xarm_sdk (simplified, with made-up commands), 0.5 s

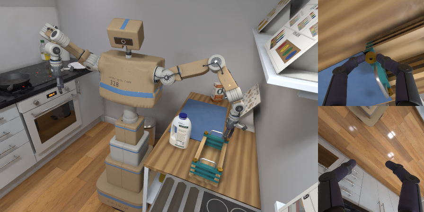R 294 -311 332, 1 0 -100, 80 61 0, 62, tips 0 -40 146, 0 39 147. L 85 711 128, 0 0 -100, 88 -47 0, 19, tips 0 18 146, 0 -17 146. Base. Camera 1076 544 837, -83 -24 -50, -32 94 7
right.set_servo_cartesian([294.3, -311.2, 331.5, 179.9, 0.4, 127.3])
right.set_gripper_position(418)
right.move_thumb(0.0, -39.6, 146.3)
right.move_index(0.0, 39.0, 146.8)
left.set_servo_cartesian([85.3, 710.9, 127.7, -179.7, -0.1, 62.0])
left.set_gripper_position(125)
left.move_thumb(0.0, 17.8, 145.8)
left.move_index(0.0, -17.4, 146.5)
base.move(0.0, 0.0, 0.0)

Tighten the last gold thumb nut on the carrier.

right.set_servo_cartesian([294.2, -311.2, 331.5, 179.8, 0.4, 127.3])
right.move_thumb(0.0, -39.5, 146.3)
right.move_index(0.0, 38.7, 146.7)
left.set_servo_cartesian([85.3, 711.3, 128.3, -180.1, -0.2, 31.7])
left.set_gripper_position(27)
left.move_thumb(0.0, 6.1, 141.7)
left.move_index(0.0, 0.4, 139.1)
